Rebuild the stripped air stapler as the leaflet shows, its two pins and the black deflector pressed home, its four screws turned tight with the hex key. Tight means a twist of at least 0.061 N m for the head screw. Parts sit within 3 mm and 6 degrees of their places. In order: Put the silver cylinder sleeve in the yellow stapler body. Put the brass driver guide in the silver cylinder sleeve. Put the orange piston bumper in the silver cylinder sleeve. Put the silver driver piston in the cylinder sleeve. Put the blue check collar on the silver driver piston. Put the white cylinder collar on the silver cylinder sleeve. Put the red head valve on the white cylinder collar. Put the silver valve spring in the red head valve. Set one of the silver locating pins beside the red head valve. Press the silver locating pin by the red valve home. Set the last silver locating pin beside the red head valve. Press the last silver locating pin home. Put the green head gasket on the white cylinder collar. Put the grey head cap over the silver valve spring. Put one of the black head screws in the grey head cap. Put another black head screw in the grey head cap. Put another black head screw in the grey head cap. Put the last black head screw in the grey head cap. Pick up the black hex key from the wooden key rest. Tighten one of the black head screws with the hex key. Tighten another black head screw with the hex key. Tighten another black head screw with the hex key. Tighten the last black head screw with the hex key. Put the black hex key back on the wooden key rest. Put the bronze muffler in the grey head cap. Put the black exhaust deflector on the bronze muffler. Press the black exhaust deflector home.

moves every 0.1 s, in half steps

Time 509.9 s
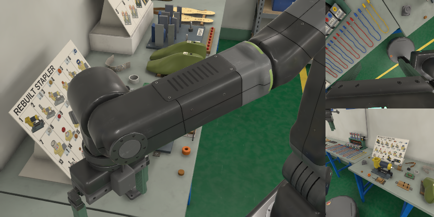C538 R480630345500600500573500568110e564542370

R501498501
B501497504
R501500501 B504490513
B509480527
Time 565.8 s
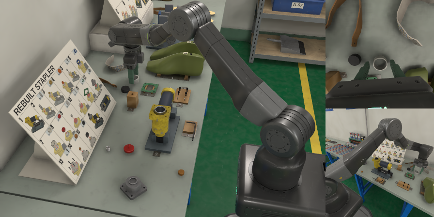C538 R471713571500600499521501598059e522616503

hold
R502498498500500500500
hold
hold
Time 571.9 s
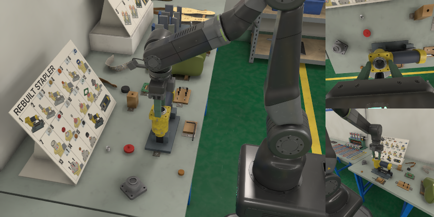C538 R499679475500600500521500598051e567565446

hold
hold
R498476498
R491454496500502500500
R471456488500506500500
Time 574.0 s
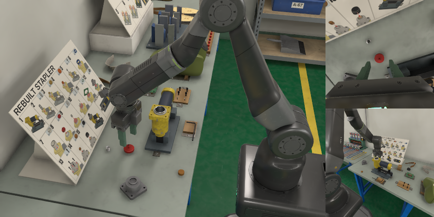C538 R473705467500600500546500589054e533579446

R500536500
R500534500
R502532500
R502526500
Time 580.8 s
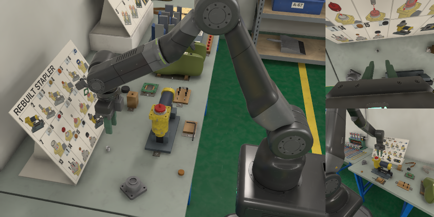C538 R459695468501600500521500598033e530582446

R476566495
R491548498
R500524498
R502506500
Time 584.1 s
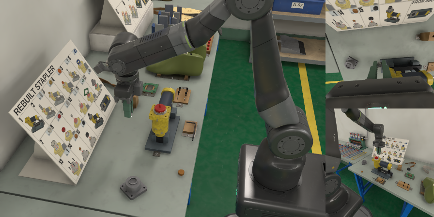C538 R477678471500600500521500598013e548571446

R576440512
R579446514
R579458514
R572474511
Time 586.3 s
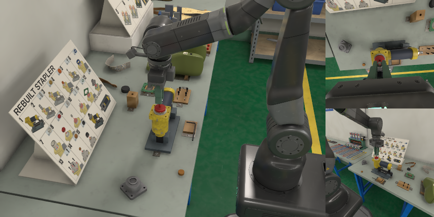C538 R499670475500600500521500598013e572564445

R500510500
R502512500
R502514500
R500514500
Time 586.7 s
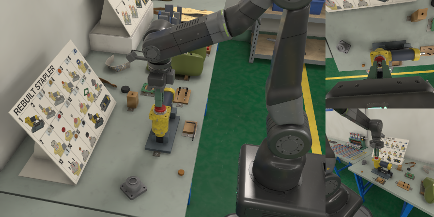C538 R499673475500600500521500598013e571564445

R500510500
hold
hold
R502498500
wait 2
R502500500500500500510
hold
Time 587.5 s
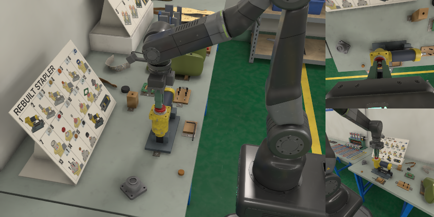C538 R499674475500600500521500598013e570565445

hold
R500498500
hold
hold
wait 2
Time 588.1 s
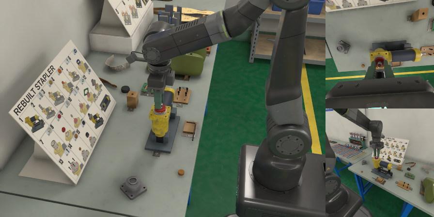C538 R499674475500600500521500598023e570565445

R502482502
R505464511
R512462536500498500500
R518468564500494500491
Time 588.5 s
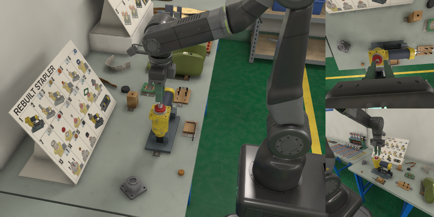C538 R499669478500600500521500598023e573564445

R523476587500492500500
R526484601502492500500
R529496606502492500500
R527508607502490500500
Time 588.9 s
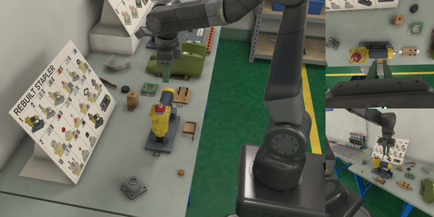C538 R505665500500600499515501599014e571565450

R527520603502488500500
R526534599502488500500
R524552591502488500500
R522566583502490500500
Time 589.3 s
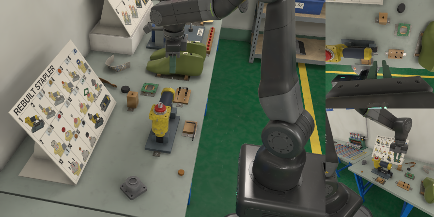C538 R511672522500600500506500600014e564568462

R519580568502490500500
R515592552500490500500
R510600535500490500500
R507598523502492500500
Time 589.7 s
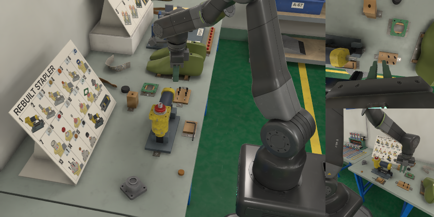C538 R514692535500600499498501600014e554575475

R505580511
R503556503502498502500
R502528498
hold
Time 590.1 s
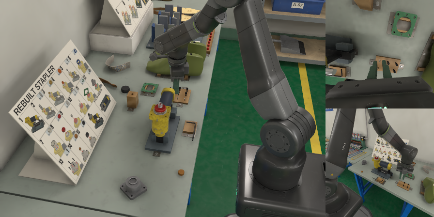C538 R514706537500600500496500600014e548580482

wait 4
R502498498
hold
hold
R502498498
hold
hold
R502498498
hold
R502506498
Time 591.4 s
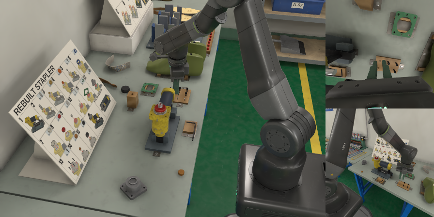C538 R515705536500600500496500600014e548580481

R504524499
R504536499
R503536497
R502526498
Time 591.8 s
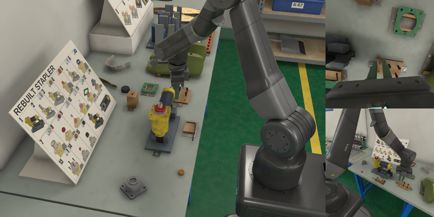C538 R515712536500600500496500600014e545583485

R502512498
hold
hold
R502498500500500500486
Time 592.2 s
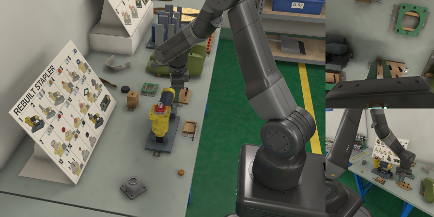C538 R515714536500600500496500600014e545583485

hold
R500498498
hold
hold
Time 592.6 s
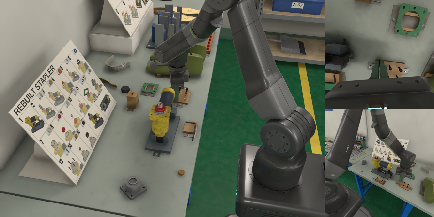C538 R515714536500600500496500600003e545584485

hold
hold
hold
R502478498
R502456498
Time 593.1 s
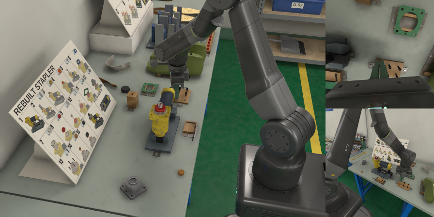C538 R515712536500600500496500600002e545583485

R501438494
R500428490500502500500
R493418479500504500500
R488412464500506500500
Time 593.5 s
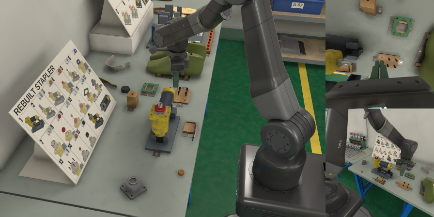C538 R514694533500600500498500600002e552576477

R481414449500508500500
R479420439500510500500
R475428432498510500500
R471436424498510500500
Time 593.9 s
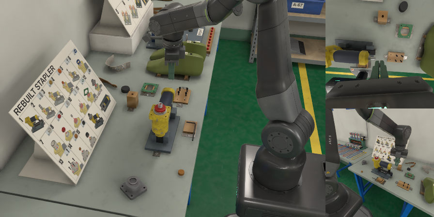C538 R508677520500600500505500600002e560569463

R468446419500510500500
R469454415500510500500
R468460411498510500500
R466468409498510500500
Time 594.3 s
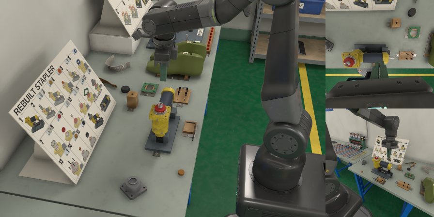C538 R501667501500600501513499599002e567566453

R463480408498510500500
R463494408498508500500
R467514415498508500500
R474532426500506500500
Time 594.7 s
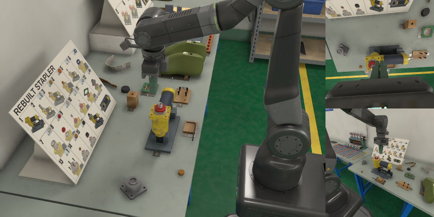C538 R493668481500600500520500598002e567565447

R483542452500504500500
R491540479
R499526494498502500500
hold
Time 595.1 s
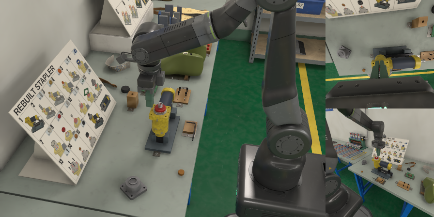C538 R491675477500600500521500598002e563566446

hold
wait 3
R500500502
hold
hold
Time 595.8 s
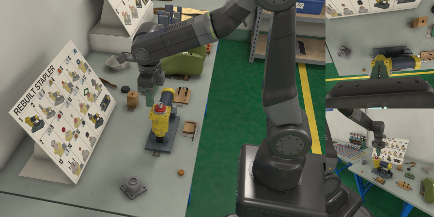C538 R491675477500600500521500598002e563566446

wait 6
R502506500
R502512500
R502514500
R502512500
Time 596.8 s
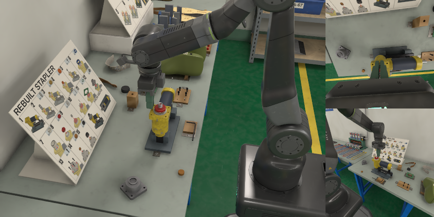C538 R491677477500600500521500598002e562567447

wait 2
R502504500
R502506500
R502504500
R502500500500500500510
R502500500500500500507
hold
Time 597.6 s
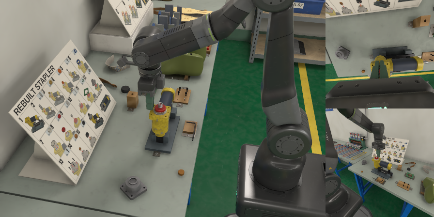C538 R491678477500600500521500598002e561567447

hold
hold
hold
R500496500
R500486500
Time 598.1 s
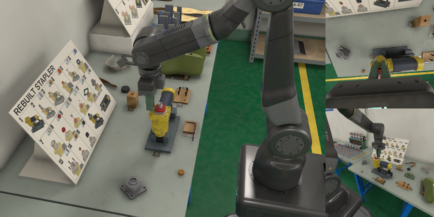C538 R491678477500600500521500598009e561567447

R502476500
R501482496
R500494490
R499502488
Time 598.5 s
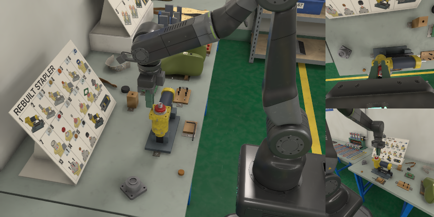C538 R491675476500600500521500598009e563566446

R500506490
R501512494
R502518498
R500522500
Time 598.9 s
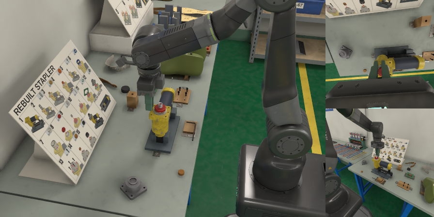C538 R491677474500600500521500598009e562566446

R500526500
R502520500
hold
R502520502
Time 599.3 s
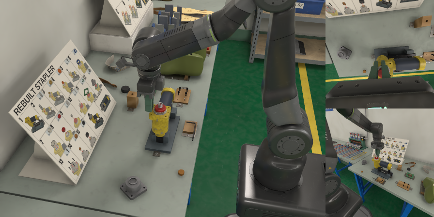C538 R491678474500600501521499598009e561567446

hold
hold
R502506500
R502494502
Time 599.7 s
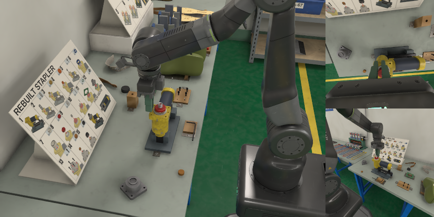C538 R491677475500600500521500598009e562567446

R504492509
R505494515
R502506510
R501516504
